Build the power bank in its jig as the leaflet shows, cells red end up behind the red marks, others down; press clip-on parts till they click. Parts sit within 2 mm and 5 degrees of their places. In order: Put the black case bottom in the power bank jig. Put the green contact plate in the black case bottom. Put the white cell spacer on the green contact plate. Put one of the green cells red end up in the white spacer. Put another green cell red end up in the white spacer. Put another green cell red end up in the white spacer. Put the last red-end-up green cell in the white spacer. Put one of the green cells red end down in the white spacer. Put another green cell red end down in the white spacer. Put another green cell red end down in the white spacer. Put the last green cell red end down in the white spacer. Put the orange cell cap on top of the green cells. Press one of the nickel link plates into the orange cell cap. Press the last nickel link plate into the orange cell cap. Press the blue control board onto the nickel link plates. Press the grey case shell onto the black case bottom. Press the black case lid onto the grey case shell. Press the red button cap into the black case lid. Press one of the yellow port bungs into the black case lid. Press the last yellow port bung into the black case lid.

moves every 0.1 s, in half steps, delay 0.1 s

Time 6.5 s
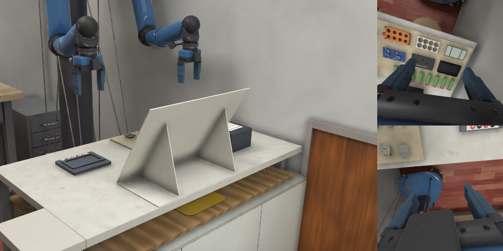C518 R414593627500600500437500423094e372559691 L505593692500600500563500577094e457554753

hold
B501497496
B504491486
B507482472
B510474459
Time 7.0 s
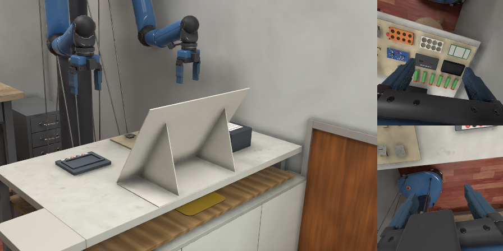C518 R408593624500600499433499426094e368559687 L502593684500600499567501574094e456554746

L495500490 B513466448
B515460440
B516456433
B517454429
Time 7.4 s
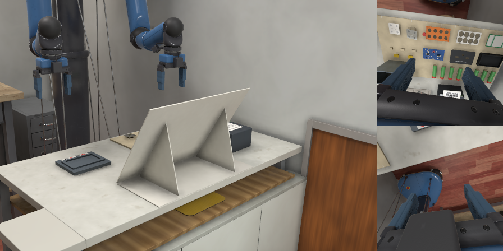C518 R378594603500600500421500439094e351559675 L481593646500600500579500561094e448554716

B516454429
B515455431
B515459436
B514464444
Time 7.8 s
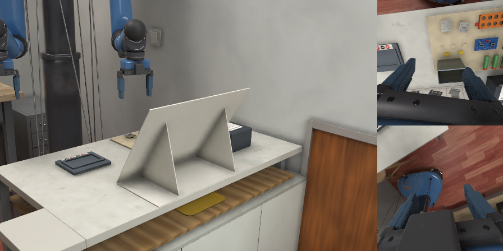C518 R335594588500600500409500459094e328559665 L445593605500600500591500541094e432554685

B511470453
B509478465
B506487478
hold
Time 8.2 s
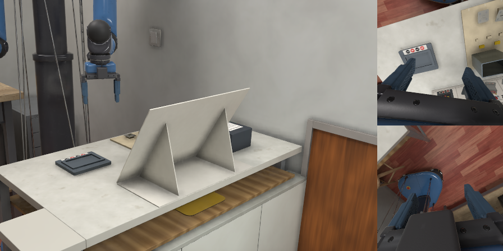C518 R317594585500600500405500468094e316559662 L429593592501600500595499532094e421554670

hold
hold
hold
hold
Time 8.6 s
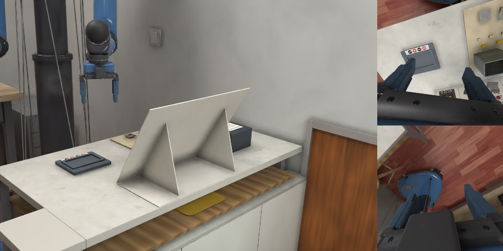C518 R318593586500600500405500468094e316559662 L430593593500600500595500532094e421554670

hold
hold
hold
hold
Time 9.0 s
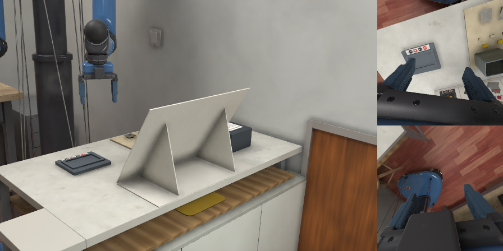C518 R317594586500600500405500468094e315559662 L429593592500600500595500532094e421554670

hold
R500504500 L500506500
R498520500e500518500 L498518500e500518500
R498532500e500536500 L498530500e500536500
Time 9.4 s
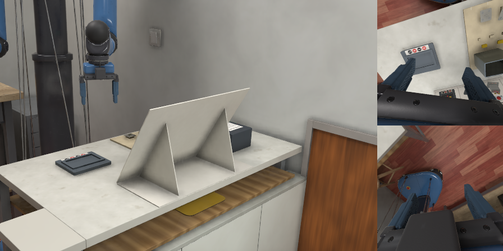C518 R318595586500600500405500468094e316561662 L430595593500600500595500532094e421555670

R500534500e500540498 L500534500e500540500
R500524498e500528498 L502524498e500528498
R502510500 L502510500
hold
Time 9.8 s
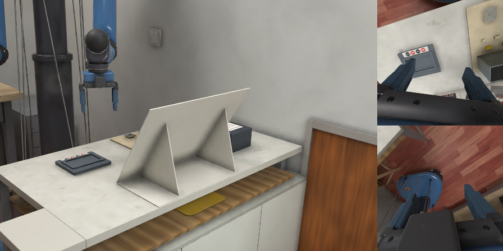C518 R318601586500600500405500468094e315567662 L430601592500600500595500532094e421561670

hold
hold
hold
R520500496496494498500 L515504511502492500474
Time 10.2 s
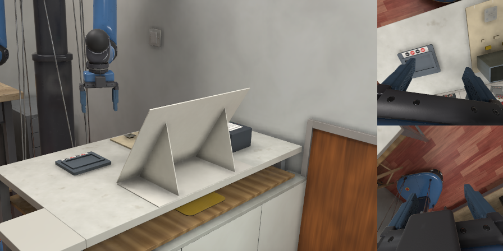C518 R318601586500600500405500468094e315567662 L429601593500600500595500532094e421561670

R547500492493486493500 L536510525502482500500
R583500489487476489500 L562518546504470500500
R614500486481470484500 L581524565504460502500
R630498485480466480500 L589526578506454503500
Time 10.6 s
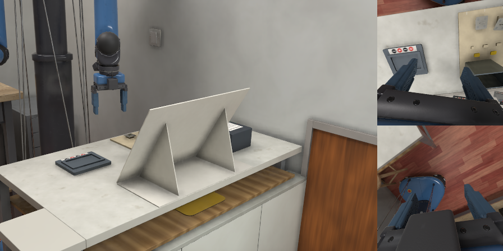C518 R335601583508599491412503452094e316567663 L442604602499600502585500552073e424563677

R634496488478462478500 L589526584506450501500
R636496486478462478500 L587526586506448499500
R636496486478464478500 L585526588506448499500
R632496486478464478500 L583526588506448499500
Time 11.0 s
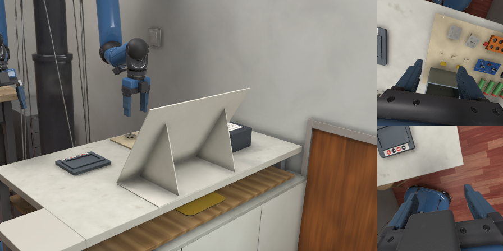C518 R365600580527594480430505429094e317567662 L462610621496600505558498581068e425565687

R628496487478464480500 L585526588504448498500
R615494490480468482500 L587526588504448498500
R593494494483476484500 L589526586504448496500
R564494498489482489500 L591526582504448496500
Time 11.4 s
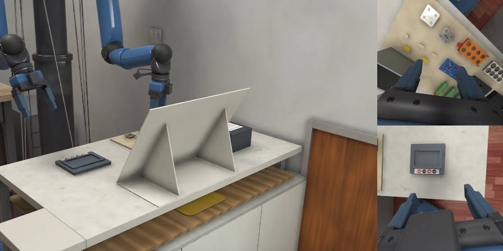C518 R390600578544586476449502414094e321566658 L481616641494600506522495598068e427566692

R540496500493488493500 L593524581502448496500
R518496498 L595522579503446494500
L596520577501446494500
R500500500 L598516577501448494500
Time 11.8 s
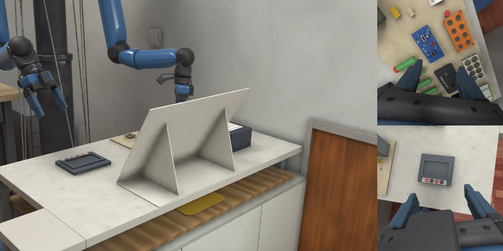C518 R395599578548584475454500411094e322566657 L504622661494600504476495597068e434565692

L597512579501448492500
L595510583499448492500
L589508582497450492500
L576510573499458492500
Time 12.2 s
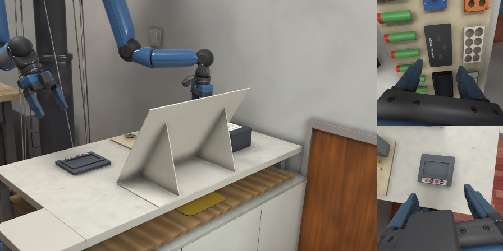C518 R395599578548584475454500411094e322566657 L522624677497600501444498583068e446562694

L557514559501468494500
L537516539500480496500
L518516520500490498500
L507510509500496498500
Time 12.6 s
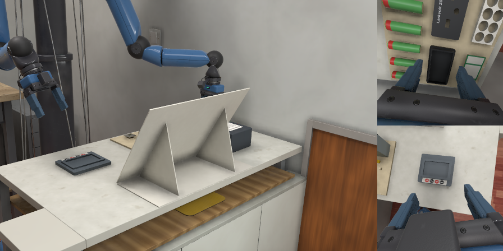C518 R395599578548584475454500411094e322566657 L531628686499600500430499572068e452560696

hold
hold
hold
hold
L507514509
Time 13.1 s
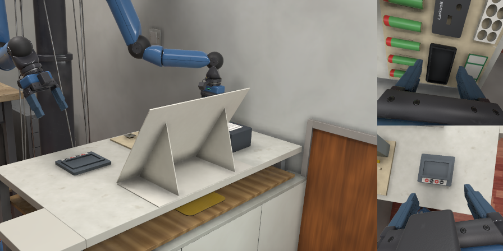C518 R395599578548584475454500411094e322566657 L531628686500600500430500571068e452560696

L513530515
L509536511
L504534504
L500520500
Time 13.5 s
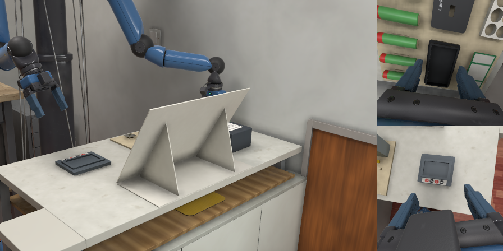C518 R395599578548584475454500411094e322566657 L533636689500600500430500571068e456558697

hold
hold
hold
hold
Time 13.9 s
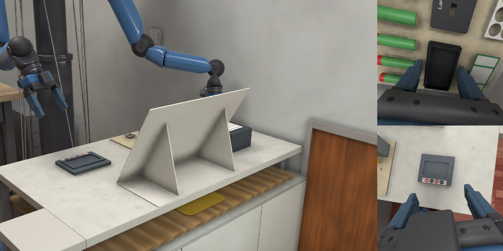C518 R395599578548584475454500411094e322566657 L533637689500600500430500571068e456558697

hold
L500500502500500500460
L500500502500500500460
L500500500500500500460
L500498500500500500460
L500498500500500500490
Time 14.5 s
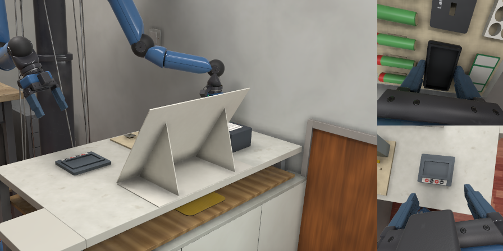C518 R395599578548584475454500411094e322566657 L533637689500600500430500571058e456558697

L500500500500500500490
L500500500500500500490
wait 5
L498480496
L495462486
L478454454
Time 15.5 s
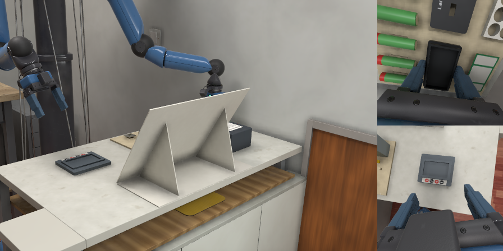C518 R395599578548584475454500411094e322566657 L533634688500600500430500571058e454559696

L459454420
L446458403
L439464398
L433466400
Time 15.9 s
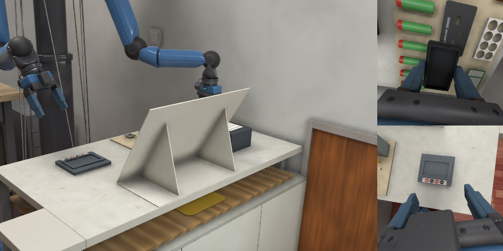C518 R395599578548584475454500411094e322566657 L523624670500600501430500571058e445562692

L428466403
L424466407
L422466409
L420466409
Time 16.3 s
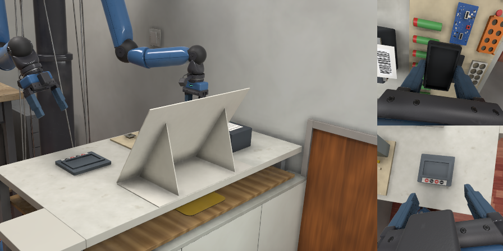C518 R395599578548584475454500411094e322566657 L507616649500600501430500571058e437564688

L418466408
L418468410
L418472410
L418478406
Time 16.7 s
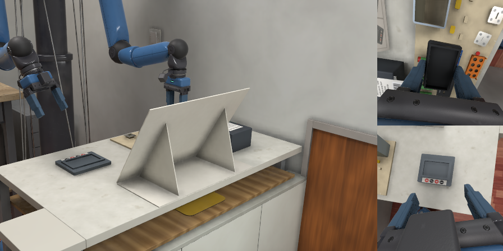C518 R395599578548584475454500411094e322566657 L489609629500600501430500571058e433564684

L420484407
L418494406
L418502404
L418512404
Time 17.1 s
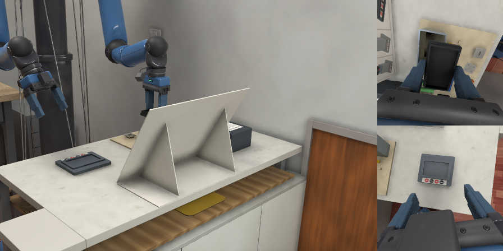C518 R395599578548584475454500411094e322566657 L469607605500600501430500571058e431562674

L416520408
L413530412
L411536418
L408540426
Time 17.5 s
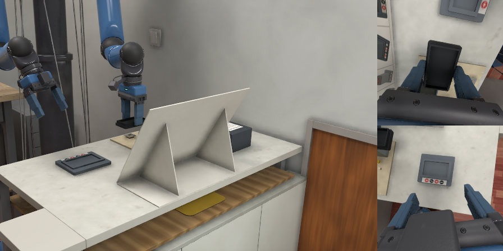C518 R395599578548584475454500411094e322566657 L452612588500600501430499571058e428558663

L406544431498498500500
L403550439
L406552451
L419550465
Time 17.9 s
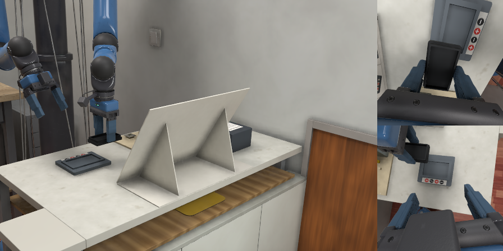C518 R395599578548584475454500411094e322566657 L431622574500600501429500571058e422552651

L436546476
L461538488
L482528496
L494518499
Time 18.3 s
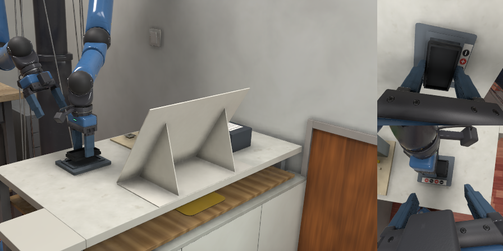C518 R395599578548584475454500411094e322566657 L419632570500600500429500571058e418548645

L500508500
hold
hold
hold
